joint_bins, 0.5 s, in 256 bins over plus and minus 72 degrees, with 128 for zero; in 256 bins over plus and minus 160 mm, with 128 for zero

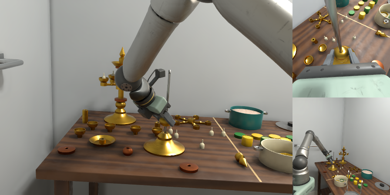R joints -26 46 -26 96 -35 54 -57, 580 -87 100, -3 -73 -68, -100 4 0, 44. Torso joints 480. Base. Camera -4 566 376, 71 -67 -23, -68 -73 5

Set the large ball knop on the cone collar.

128 132 129 128 128 125 131 78 128 128 128 128
